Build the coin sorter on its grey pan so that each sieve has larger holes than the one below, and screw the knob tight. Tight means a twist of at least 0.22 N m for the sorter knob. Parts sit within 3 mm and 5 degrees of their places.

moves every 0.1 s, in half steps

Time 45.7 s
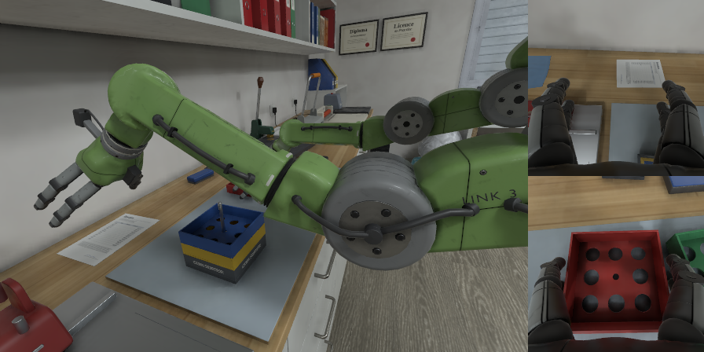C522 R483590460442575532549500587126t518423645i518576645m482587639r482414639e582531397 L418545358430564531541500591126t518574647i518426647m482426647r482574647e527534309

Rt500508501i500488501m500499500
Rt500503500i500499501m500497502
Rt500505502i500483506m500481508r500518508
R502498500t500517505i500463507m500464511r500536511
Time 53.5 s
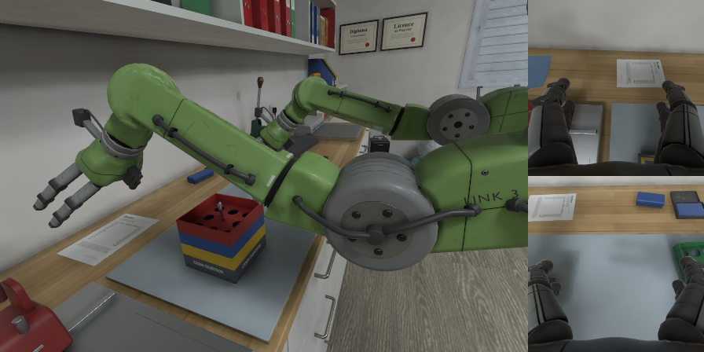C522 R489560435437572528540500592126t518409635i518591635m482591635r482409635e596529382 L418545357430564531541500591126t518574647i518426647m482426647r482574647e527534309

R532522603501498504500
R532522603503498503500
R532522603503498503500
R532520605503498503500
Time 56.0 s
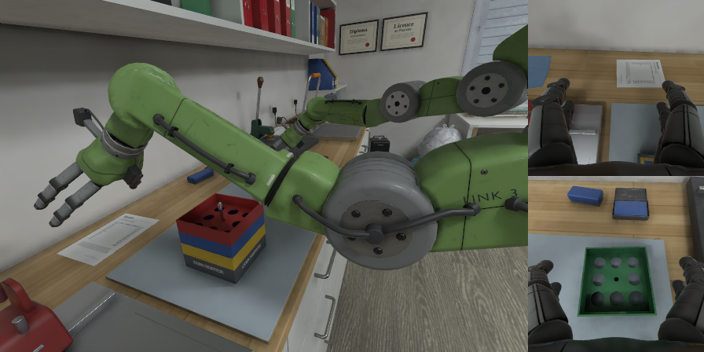C522 R503578496432568525534500594126t518409635i518592635m482591635r482409635e591523418 L418545358430564531541500591126t518574647i518426647m482426647r482574647e527534309

R490542502
R494544501
R500540500
R501534498
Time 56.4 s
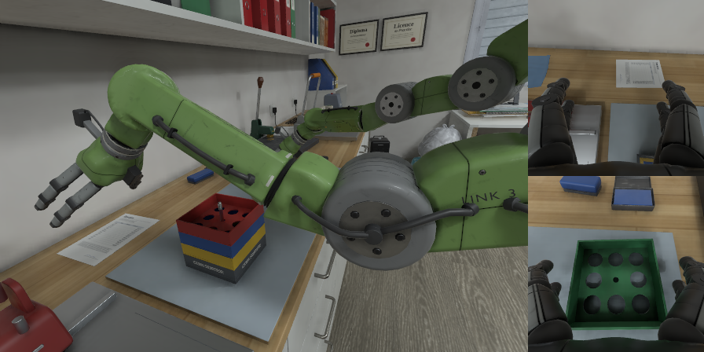C522 R502587497432569525534500594126t518409635i518592635m482591635r482409635e588523420 L418545358430564531541500591126t518574647i518426647m482426647r482574647e527534309

R503528497
R503516497
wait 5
L501498498
hold
hold
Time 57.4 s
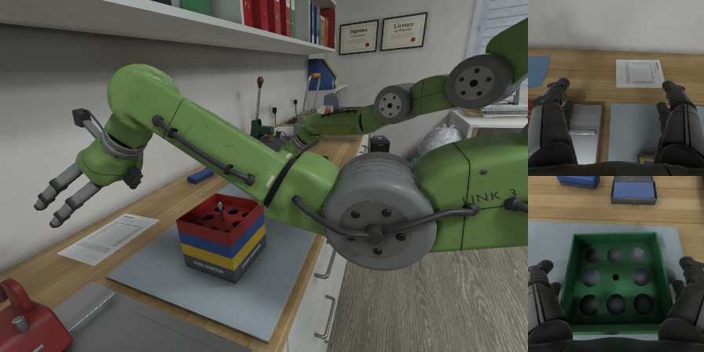C522 R502590497432568525534500594126t518409635i518592635m482591635r482409635e588524421 L418545358430564531541500591126t518574647i518426647m482426647r482574647e527534309

R503496497
hold
Rt500503503i500497503m500498502r500503503
Rt500509506i500491506m500492506r500509506
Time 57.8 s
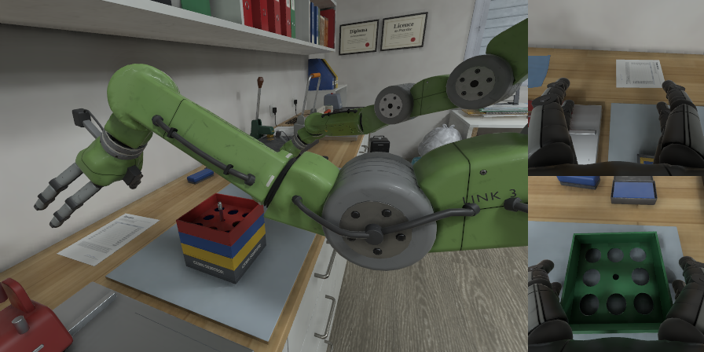C522 R502590497432568525534500594126t518410637i518591636m482591636r482409636e588524421 L418545358430564531541500591126t518574647i518426647m482426647r482574647e527534309

Rt500513509i500487509m500488509r500513509
Rt500513508i500486509m500497502r500500499
Rt500510506i500488507m500501499r500498498
Rt500508503i500487504m500501498
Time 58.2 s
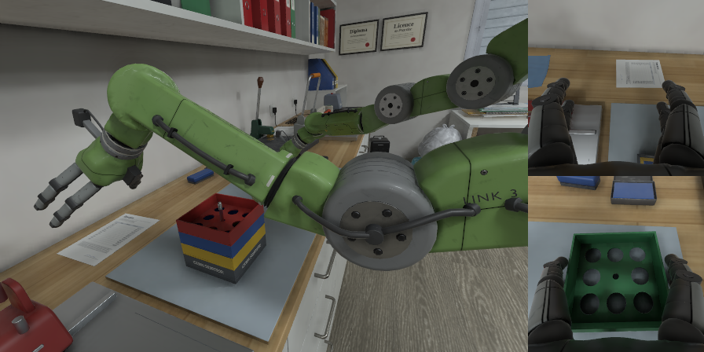C522 R502590497432569525534500594126t518425646i518575646m482588638r482411637e588524421 L418545358430564531541499591126t518574647i518426647m482426647r482574647e527534309

Rt500506501i500487501
Rt500502499i500497500
Rt500504501i500485505m500484508r500516508
Rt500517504i500466507m500467512r500533512
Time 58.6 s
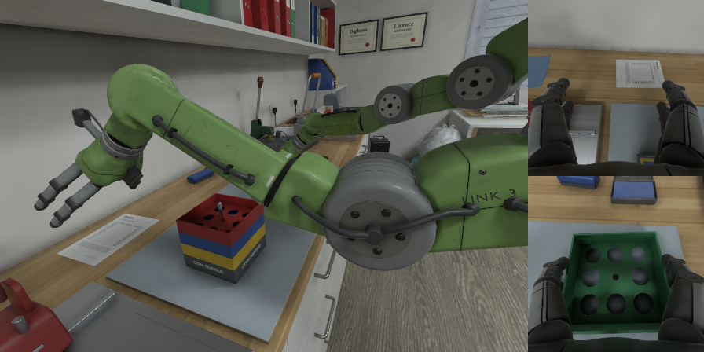C522 R502590497432569525534500594126t518427646i518571647m482584640r482414639e588524421 L418545358430564531541500591126t518574647i518426647m482426647r482574647e527534309

R501494498t500528506i500449505m500455512r500545512
R501478496t500529505i500450503m500463509r500540510
R500458490500500502500t500530505m500470507r500535509
R496432474i500450502m500474507r500532509
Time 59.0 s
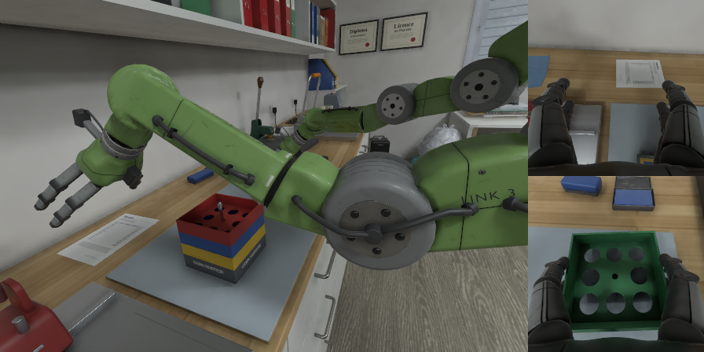C522 R502584496432568525534500594125t518427646i518569648m482574642r482423640e589524419 L418545358430564531541500591126t518574647i518426647m482426647r482574647e527534309

R490422453t500530505r500531509e512512456
R484428430500502500500t501531505
R480446410
R477460401500502500500
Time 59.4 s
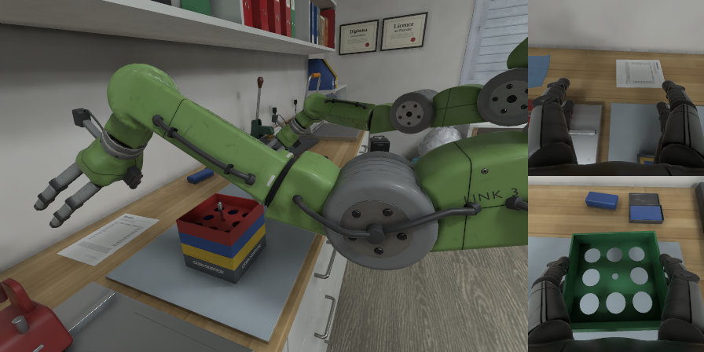C522 R499571480432568526536499593126t518427646i518569648m482574642r482423641e592528407 L418545358430564531541499591126t518574647i518426647m482426647r482574647e528534309

R475464399500502500500m500475507r500530509
R475468399498502500500 L502498500
R475468401499502502500
R477468399500502500500t500532505m500476507
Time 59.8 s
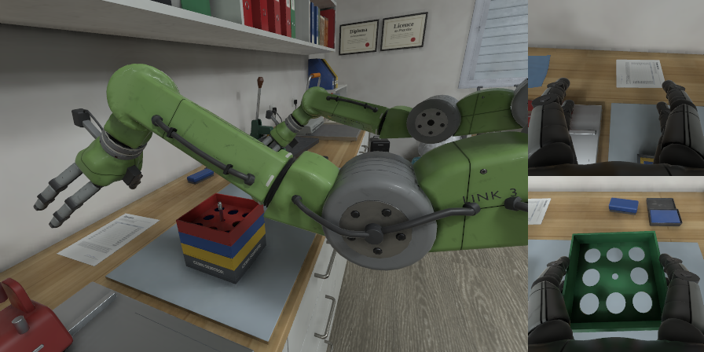C522 R493565459432568528538500593126t518427646i518569648m482574642r482422641e595530394 L418545358430564531541500591126t518574647i518426647m482426647r482574647e527534309

R477466399500502500500
R477466399500502500500
R477468399498502500500t500533505i500449503m500477507r500529509
R475468399498502500500
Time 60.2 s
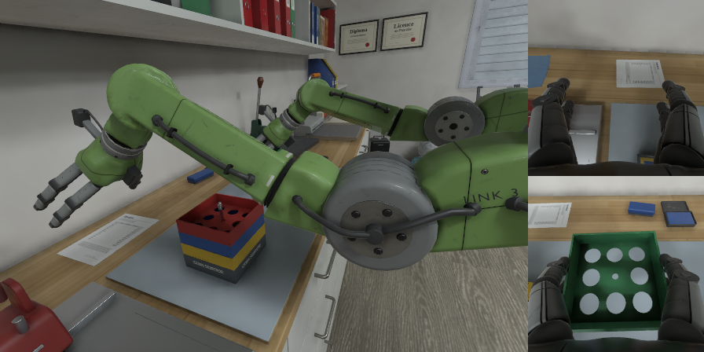C522 R489558438433568529540500592126t518428646i518569648m482575642r482423641e597530384 L418545358430564531541499591126t518574647i518426647m482426647r482574647e527534309

R477468401500502500500i500448502m500478507
R477470401500502500500
R477474399500502500500
R477476399500502500500
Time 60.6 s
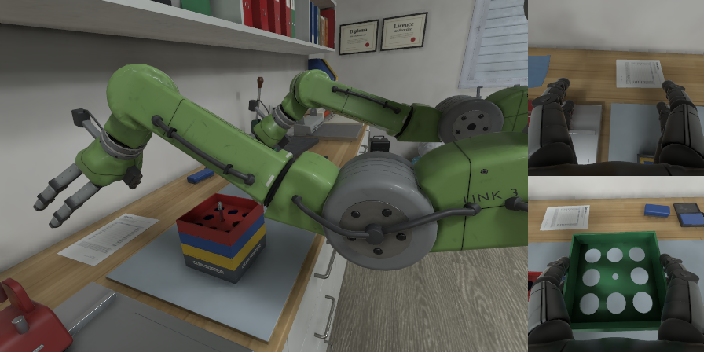C522 R483552417434568531542499591126t518428646i518569648m482576642r482423641e597529376 L418545358430564531541499591126t518574647i518426647m482426647r482574647e527534309

R479482398498502500500
R479490398498502500500
R478494396500502500500t500534505i500447502m500478507r500528508
R476498397500502500500
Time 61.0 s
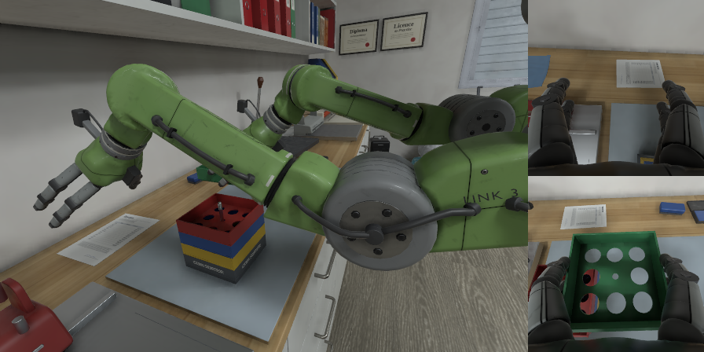C522 R478550395434568532544499590126t518428646i518569648m482576642r482423641e595528370 L418545358430564531541499591126t518574647i518426647m482426647r482574647e527534309

R476502397498502500500
R479510398498502500500m500479506r500527508
R480512404500502500500
R485512423
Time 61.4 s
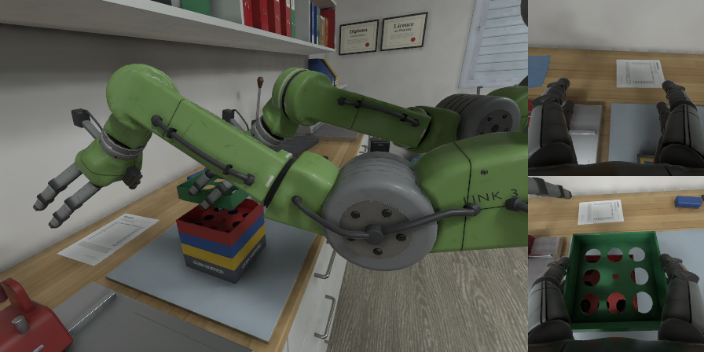C522 R474553374435568534546499589126t518428646i518569648m482575642r482423641e590527363 L418545357430564531541499591126t518574647i518426647m482426647r482574647e527534309

R490508445t501535505i500446502m500480506r500526508
R497506470498500500500
hold
hold
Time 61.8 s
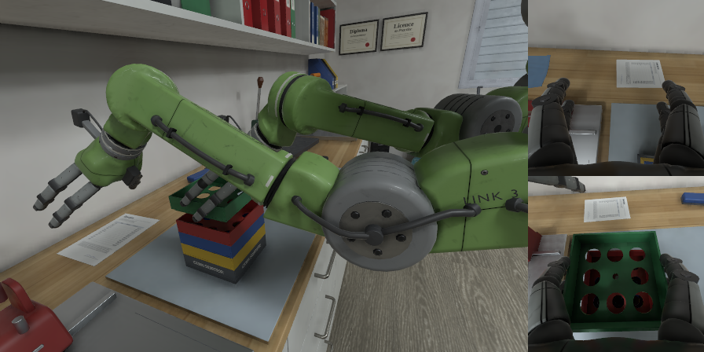C522 R472554369435568534546500589126t518428647i518570648m482575642r482423641e588526360 L418545358430564531541499591126t518574647i518426647m482426647r482574647e527534309

hold
Rt500536505i500445502m500482506r500525508
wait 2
R502498501
hold
Rr500524507
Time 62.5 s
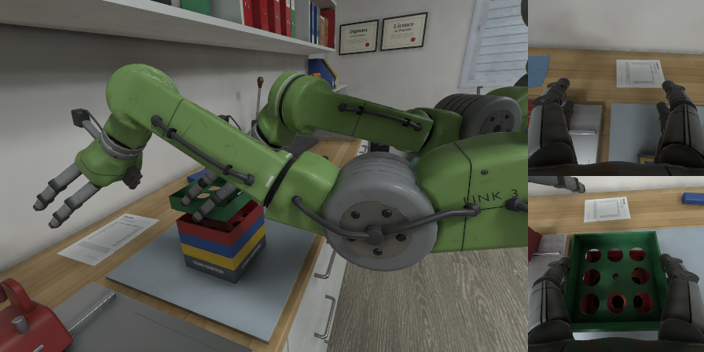C522 R472554369435569533546500589126t518428647i518570648m482576641r482423641e588526360 L418545358430564531541499591126t518574647i518426647m482426647r482574647e527534309

R504498501
hold
R504500501500502500500t501537504i500443501r500522507
R504504501500504500500
R504510501
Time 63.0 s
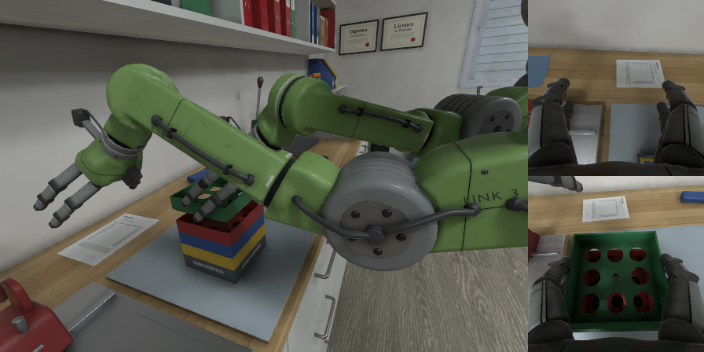C522 R473555369436569534547500588125t518429647i518570648m482576641r482424641e588526360 L418545357430564531541499591126t518574647i518426647m482426647r482574647e527534309

R504514501t500535505
R504516501
R504516499
R504516499
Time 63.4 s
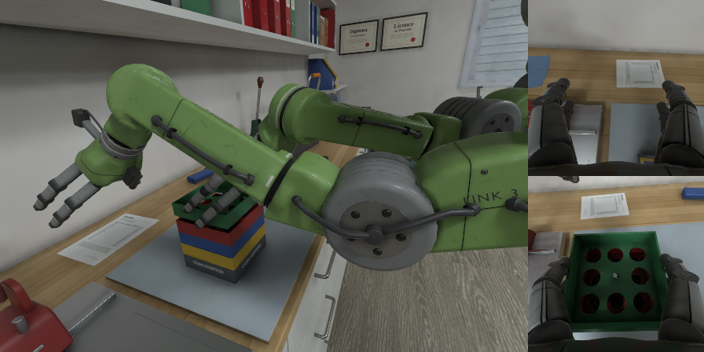C522 R473559369436569534547500588125t518428647i518570648m482576641r482424641e588528360 L418545358430564531541499591126t518574647i518426647m482426647r482574647e527534309

R504516499
R504512499t501536504i500442501r500521506
R504506501
hold
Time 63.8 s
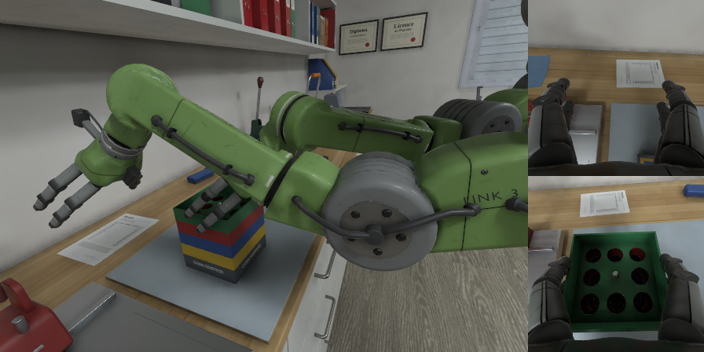C522 R473561369436569534547500588125t518428647i518570648m482576641r482424641e589529360 L418545357430564531541499591126t518574647i518426647m482426647r482574647e527534309

Rt500535505m500481506r500520507
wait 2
R502500500t501526505i500456504m500486505r500515505
Rt500509503i500485504m500496502r500505502
Rt500499500i500501500m500501500r500500501
Rt500499500i500501500m500501500r500500501
Rt500499501i500502500m500501501r500500501
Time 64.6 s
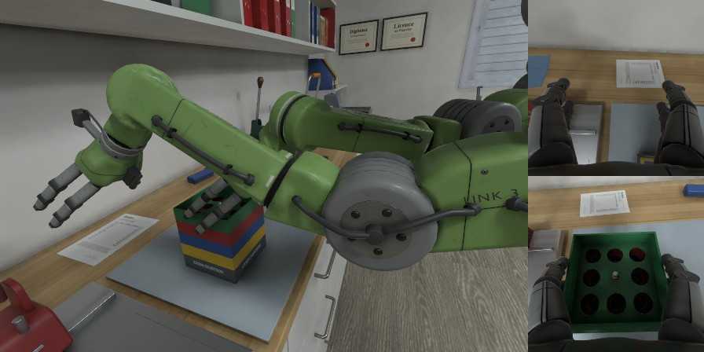C522 R473561369436569534547500588126t518425646i518572647m482579640r482419639e589529360 L418545358430564531541499591126t518574647i518426647m482426647r482574647e527534309

Rt500499500i500501499m500501501r500501501
Rt500496498i500505497m500503502r500498502
Rt500491494i500511493m500506499r500494499
Rt500486491i500517490m500508497r500491497
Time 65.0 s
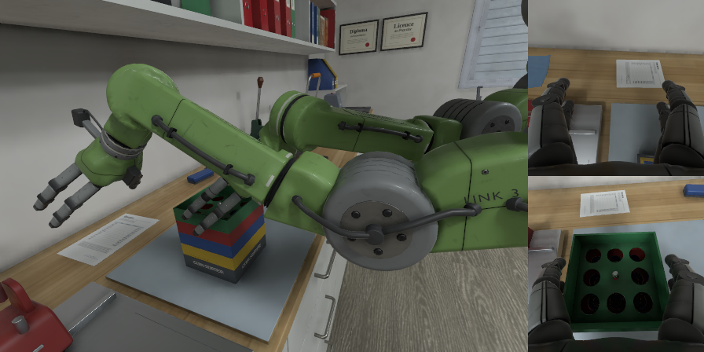C522 R473561369436569534547500588126t518419643i518579643m482588639r482412638e589529360 L418545357430564531541499591126t518574647i518426647m482426647r482574647e527534309

Ri500514491m500506496r500494496
Rt500495496i500507495r500496498
Ri500501499m500501498r500500499
R502494500m500498501r500501501
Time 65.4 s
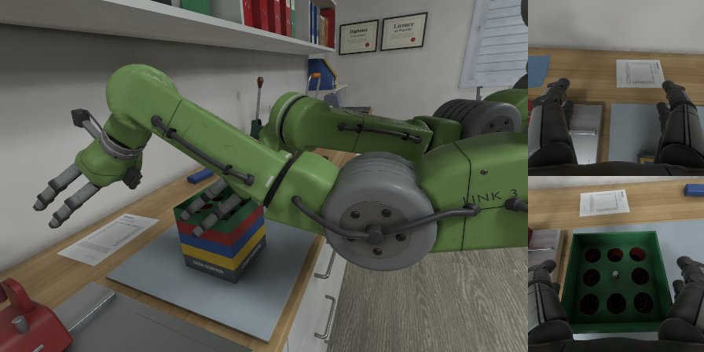C522 R473561369436569534547500588126t518411637i518589637m482592635r482408636e589529360 L418545358430564531541499591126t518574647i518426647m482426647r482574647e527534309

R504484499m500497502r500503501
R504470501m500497502r500503502
R502452501
R502442500
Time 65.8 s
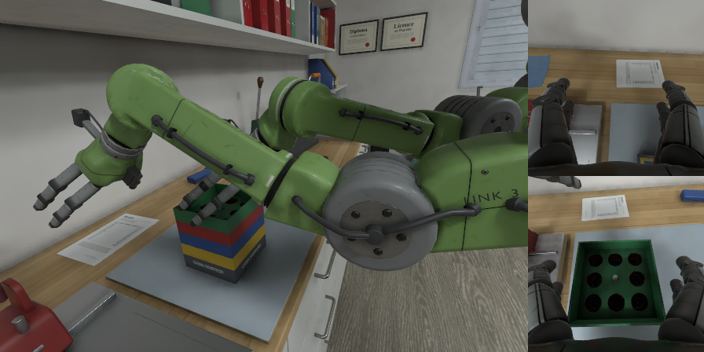C522 R473554369436568534547500588126t518411637i518588637m482589637r482411637e588527360 L418545358430564531541499591126t518574647i518426647m482426647r482574647e527534309

R502446500
R502460500r500501500
R502478501
R504492501
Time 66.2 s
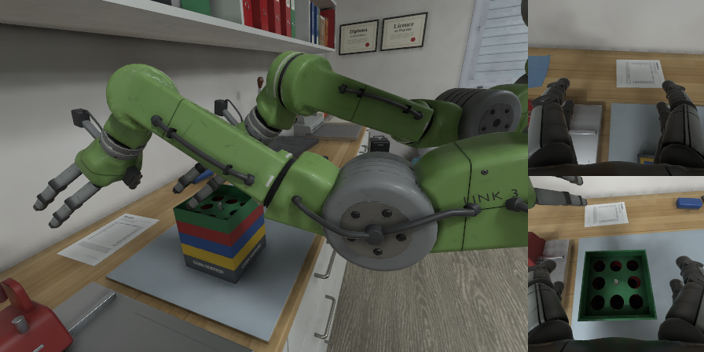C522 R473547369436569534547500588126t518412637i518588637m482589637r482412638e587524360 L418545357430564531541499591126t518574647i518426647m482426647r482574647e527534309

hold
hold
R519496512508490492500t500502502i500498502m500496503r500502502 L504498499
R539494525518476483500t500508505i500492505m500490506r500508505 L503498497
R562492540528462472500t500512508i500488508m500487509r500512508
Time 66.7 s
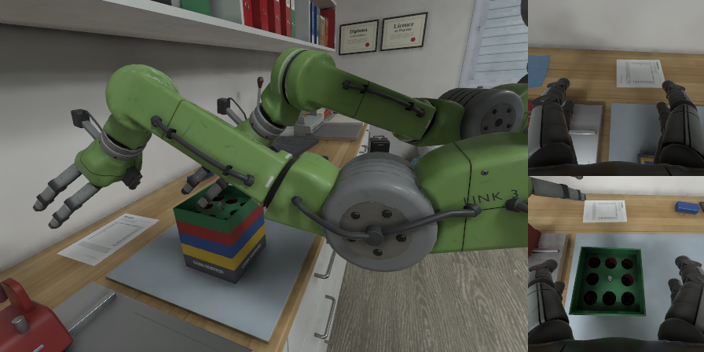C522 R476547372437570534540492591126t518414639i518586639m482586640r482414639e590524361 L418545357430564532541499591126t518574647i518426647m482426647r482574647e527534309

R575492551534452465500t500512507i500488507m500487507r500512507e543506522
R579490559536444462500t500509505i500489505m500487504r500511505e539516523 Le498500500
R577492559536442462500t500507502i500489503m500485502r500512503
R573496562536442464500t500506501i500490501m500488500r500510501 L502498500498500500500
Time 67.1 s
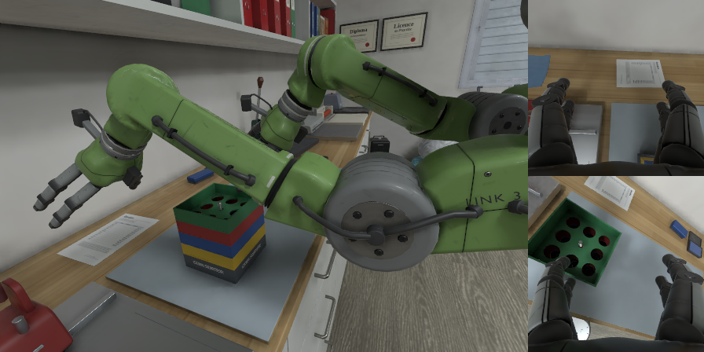C522 R492545383443577529497462593126t518427647i518572646m482568647r482428646e599527366 L418545357430564532541499591126t518574647i518426647m482426647r482574647e527534309

R570500565534440465500t500505500i500488501m500489500r500512500
R567504570532440463500t500505500i500488500m500489500r500511500
R564506573533438465500t500508500i500488500m500489500r500511500
R560508574531436466500t500510500i500489500m500489500r500511500
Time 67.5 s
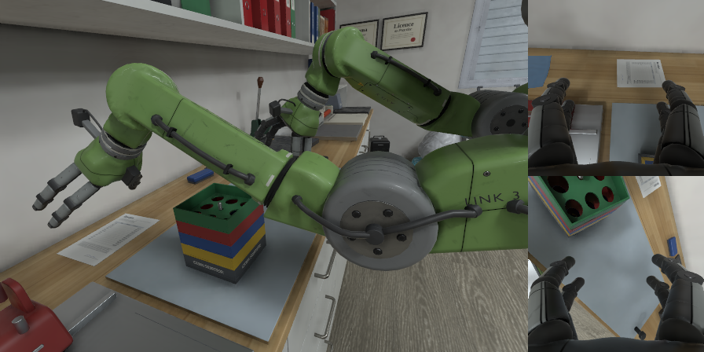C522 R505546398451583526449448569106t518435647i518558647m482554647r482442647e605527370 L418545357430565531541500591126t518574647i518426647m482426647r482574647e527534309

R556512577529436466500t500510500i500488500m500489500r500511500
R553514580527436468500t500509500i500488500m500489500r500511500
R551516582525434469500t500508500i500488500m500489500r500512500
R548520583523432469500t500509500i500488500m500488500r500512500
